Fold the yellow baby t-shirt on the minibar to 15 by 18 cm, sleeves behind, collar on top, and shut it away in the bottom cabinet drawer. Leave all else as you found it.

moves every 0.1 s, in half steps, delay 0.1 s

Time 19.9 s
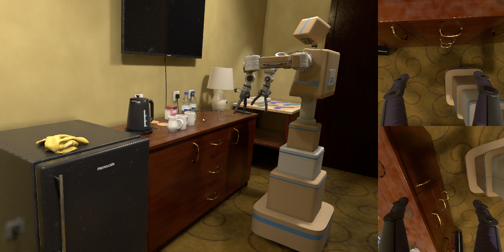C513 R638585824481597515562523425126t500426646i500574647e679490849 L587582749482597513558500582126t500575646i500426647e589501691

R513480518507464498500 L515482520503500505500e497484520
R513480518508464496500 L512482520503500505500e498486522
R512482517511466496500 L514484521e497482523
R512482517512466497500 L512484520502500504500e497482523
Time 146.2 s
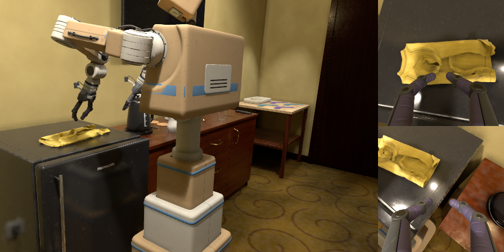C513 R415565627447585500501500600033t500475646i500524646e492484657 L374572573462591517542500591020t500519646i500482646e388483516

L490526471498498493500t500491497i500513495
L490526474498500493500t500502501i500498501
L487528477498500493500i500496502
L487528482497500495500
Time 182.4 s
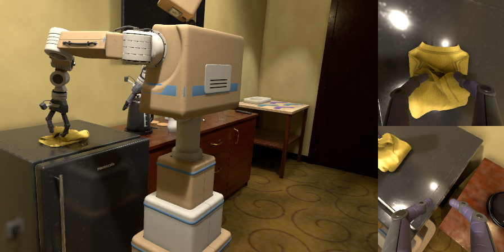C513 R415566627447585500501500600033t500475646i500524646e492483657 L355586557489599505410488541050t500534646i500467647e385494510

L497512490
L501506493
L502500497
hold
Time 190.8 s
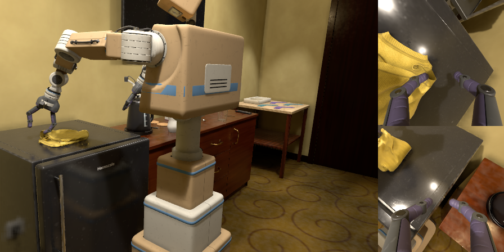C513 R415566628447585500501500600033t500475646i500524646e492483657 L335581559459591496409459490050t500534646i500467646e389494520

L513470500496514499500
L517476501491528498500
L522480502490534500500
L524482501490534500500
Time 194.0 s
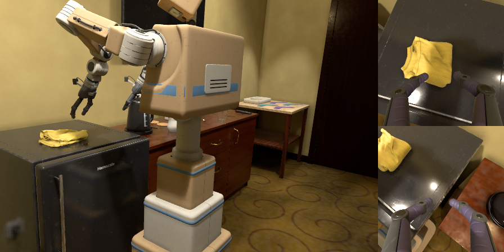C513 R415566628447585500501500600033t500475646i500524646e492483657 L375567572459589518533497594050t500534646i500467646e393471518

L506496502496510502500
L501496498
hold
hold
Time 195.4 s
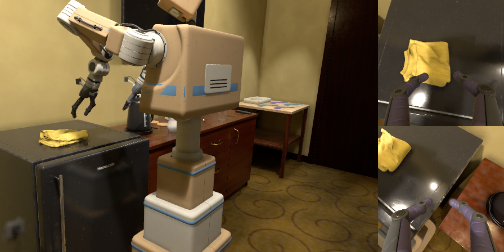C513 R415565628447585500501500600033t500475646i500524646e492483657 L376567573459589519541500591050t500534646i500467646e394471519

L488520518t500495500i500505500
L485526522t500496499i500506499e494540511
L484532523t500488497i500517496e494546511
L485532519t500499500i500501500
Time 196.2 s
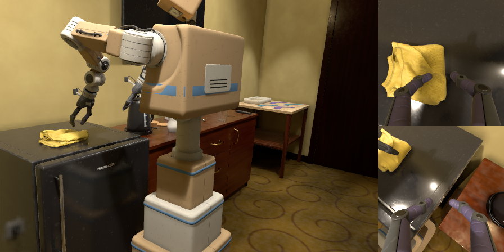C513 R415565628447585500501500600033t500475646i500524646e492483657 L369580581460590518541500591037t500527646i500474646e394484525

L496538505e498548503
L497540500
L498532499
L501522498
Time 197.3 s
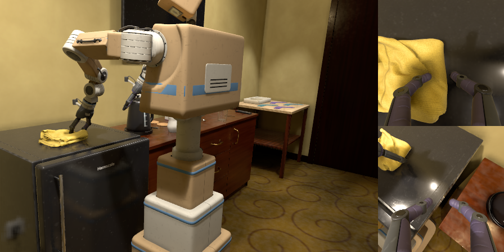C513 R415566628447585500501500600033t500475646i500524646e492483657 L368591583460590518541500591038t500527646i500473646e394495526

hold
hold
L500500497
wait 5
L501502498
hold
Li500498500
hold
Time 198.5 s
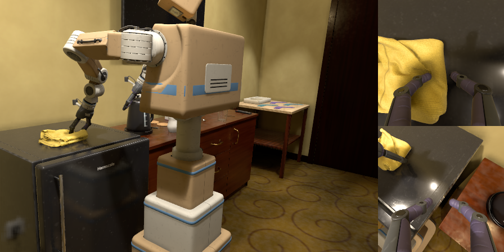C513 R415566628447585500501500600033t500475646i500524646e492483657 L368592583459590518541500591038t500527646i500473646e394495527

L500500497
hold
Li500499501
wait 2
L502500497499500502500
L502500497496500502500
L501502498494500501500
L501502498493500502500i500498501
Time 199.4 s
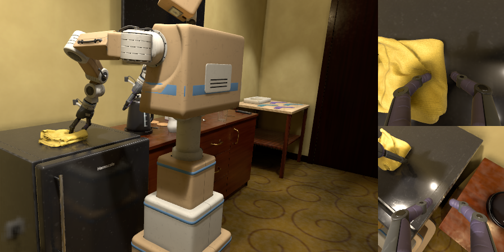C513 R415566628447585500501500600033t500475646i500524646e492483657 L368592583459589517541502591038t500528646i500473646e395495528

L504502498492500504500
L501502498492500504500e515518517
L501504498495500503500
L502504497496500502500
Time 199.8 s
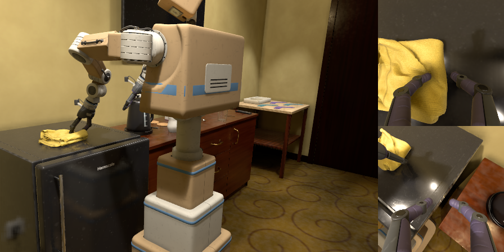C513 R415566628447585500501500600033t500475646i500524646e492483657 L368592583457589512541508591038t500528646i500473647e398497531

hold
hold
hold
Lt500495500i500505500
hold
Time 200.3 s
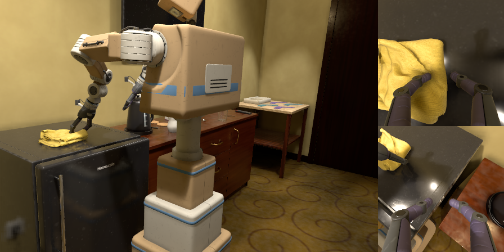C513 R415565628447585500501500600033t500475646i500524646e492483657 L368592583456589510541510591038t500527646i500473647e399497532

Lt500495500i500505500
Lt500495500i500505500
L502500497t500495500i500505500
Lt500495500i500505500
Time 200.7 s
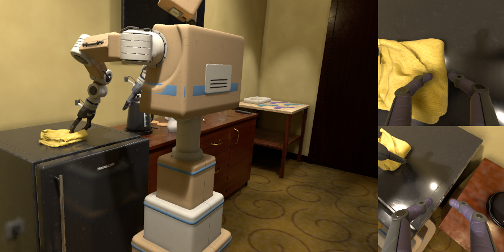C513 R415566628447585500501500600033t500475646i500524646e492483657 L368592583456589510541510591029t500521646i500476647e399497532

Lt500495500i500505500
Lt500495500i500505500
Lt500495500i500505500
L503502500t500495500i500501500
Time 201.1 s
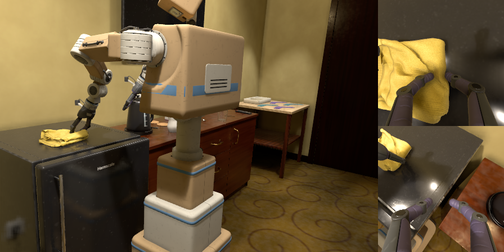C513 R415566628447585500501500600033t500475646i500524646e492483657 L368592583456589510541511591020t500515646i500478647e399497532

Lt500495500
Lt500495500i500499500
Lt500495500
Lt500495500
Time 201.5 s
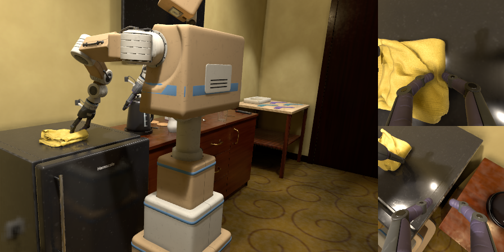C513 R415565628447585500501500600033t500475646i500524646e492483657 L368592583456589510541511591014t500509646i500478647e399497532

Lt500495500
Lt500495500
Lt500495497i500510497
Lt500485491i500527490
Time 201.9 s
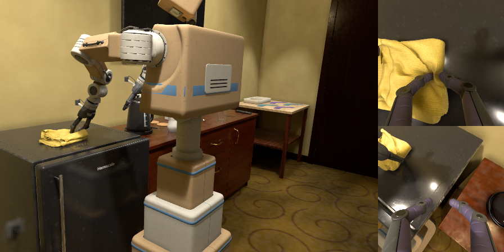C513 R415566628447585500501500600033t500475646i500524646e492483657 L368592583456589510541511591009t500503646i500477647e399497532

Lt500477483i500540479
Lt500476484i500538478
hold
Lt500477484
L501500496
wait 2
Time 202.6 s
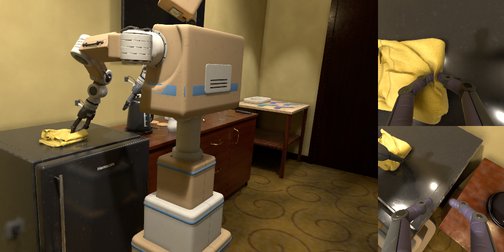C513 R415565628447585500501500600033t500475646i500524646e492483657 L368593583456589510541510591000t500500644i500483645e399498532

L500500497
hold
hold
hold
L501502496
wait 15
L500502497500500500500
hold
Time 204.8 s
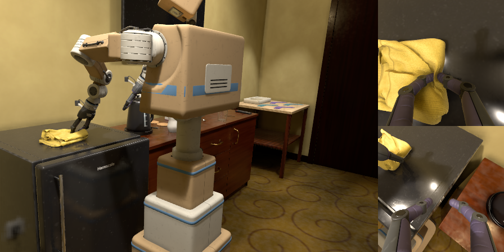C513 R415566628447585500501500600033t500475646i500524646e492483657 L368593583456589510541510590000t500500644i500483645e399498532

hold
L501490496
L499480494
L499466492
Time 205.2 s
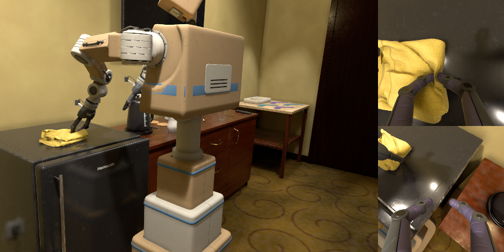C513 R415566628447585500501500600033t500475646i500524646e492483657 L368592583456589510541511590000t500500644i500483645e399497532

L499456489
L497452488
L497454485
L497454485501500498500
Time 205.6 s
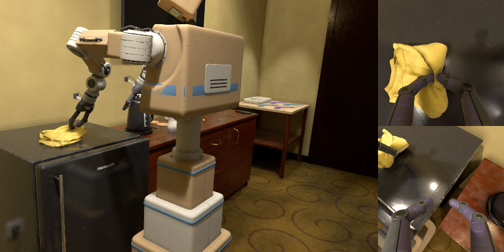C513 R415565628447585500501500600033t500475646i500524646e492483657 L367583581456589510541510590000t500500644i500483645e396491530

L494454482502500497500
L493456479
L492456478501500498500
L491458475503500500500
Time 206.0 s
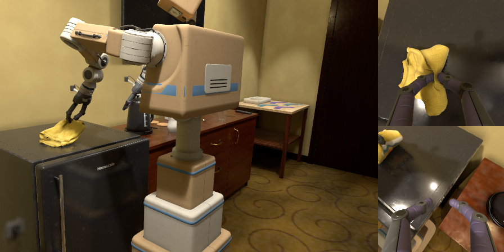C513 R415566628447585500501500600033t500475646i500524646e492483657 L365574578457590512542508591000t500500644i500483645e393484524

L490458474504500498500
L490460471
L490460471502500497500
L490462471
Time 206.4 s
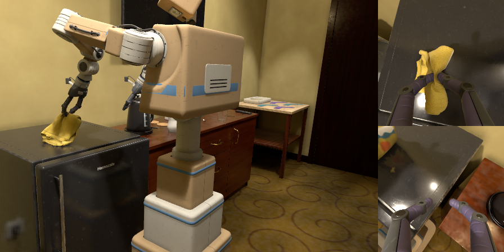C513 R415566628447585500501500600033t500475646i500524646e492483657 L363566572458590514542506591000t500500644i500483645e390478517

L488464470503500500500
L486464469503500500500
L486466469502500497500
L486468466
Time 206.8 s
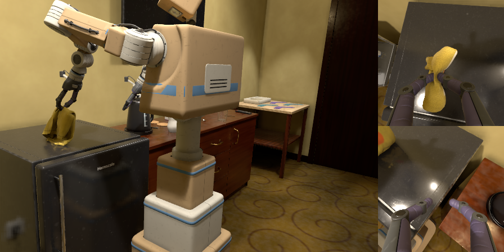C513 R415565628447585500501500600033t500475646i500524646e492483657 L360559566459590516542503591000t500500644i500483645e387473508

L486466466503500500500
L488468467503498500500
L488466467503498500500
L491466470501500498500
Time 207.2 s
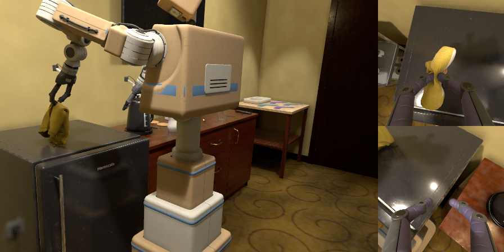C513 R415565627447585500501500600033t500475646i500524646e492483657 L357552559459590517541501591000t500500644i500483645e386470499

L494462472501500498500
L497460475501500498500
L500458477
L501464483
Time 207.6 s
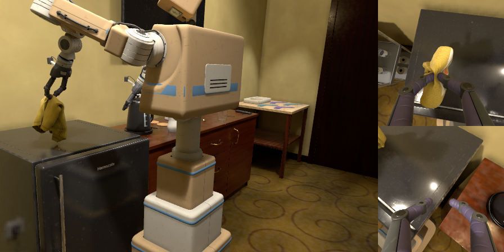C513 R415566627447585500501500600033t500475646i500524646e492483657 L355545553460590519542500591000t500500644i500483645e386466491

L503474487
L503484492
hold
hold
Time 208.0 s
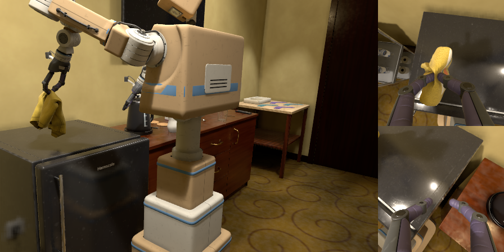C513 R415565627447585500501500600033t500475646i500524646e492483657 L355540551461590519542500591000t500500644i500483645e387464487

L503498500
hold
hold
hold
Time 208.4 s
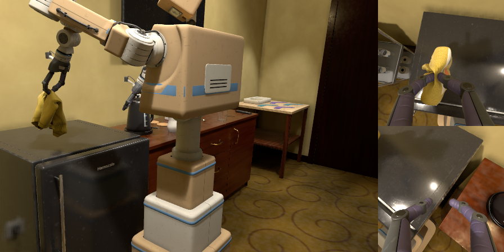C513 R415566627447585500501500600033t500475646i500524646e492483657 L355540551461590518542500591000t500500644i500483645e387464487

hold
hold
L504496501
hold
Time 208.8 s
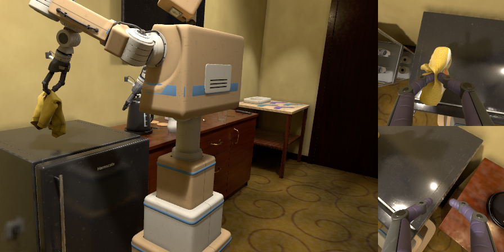C513 R415565627447585500501500600033t500475646i500524646e492483657 L355540551461590518542500591000t500500644i500483645e387464487

hold
hold
hold
hold
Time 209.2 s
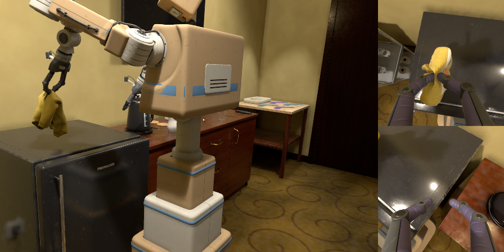C513 R415565627447585500501500600033t500475646i500524646e492483657 L355540552461590518542500591000t500500644i500483645e387463488

hold
hold
hold
B500499500
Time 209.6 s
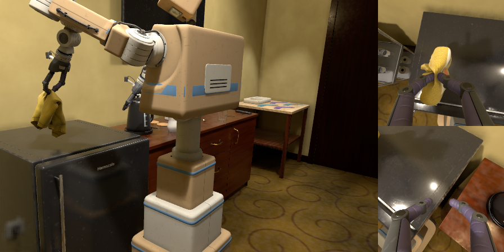C513 R415565627447585500501500600033t500475646i500524646e492483657 L355540552461590518542500591000t500500644i500483645e387463488

B498495500
B496490500
B493485500
B491480500
